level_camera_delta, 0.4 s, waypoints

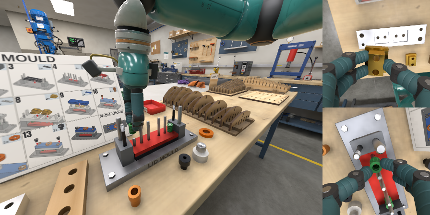R -63 121 229, -9 99 8, -35 -11 93, 18, tips 0 -14 145, 12 13 147, -12 31 147. L -345 51 23, 0 100 0, 90 0 43, 16, tips 0 17 145, 12 -17 146, -12 -17 146. Base. Head -35 20. Camera 1079, 0 35 94, 100 0 0

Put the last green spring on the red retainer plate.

R501521500494500500486t500504498i500494498m500500500 L500500500500500500485t500482492i500514495m500515494 B500500500
